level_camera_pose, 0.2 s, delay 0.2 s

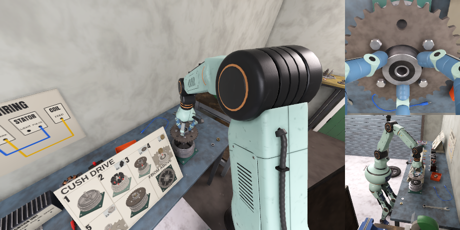R 64 492 491, -1 100 1, -97 -1 -23, 41, tips 0 -28 146, 23 14 146, -25 15 147. Base. Camera 1534, 0 63 78, 100 0 0
R516623373499600501403499477041t500500500i500500500m500500500 B500500500

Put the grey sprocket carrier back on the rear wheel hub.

R516624373498600501403499477026t500530484i464480475m536476474
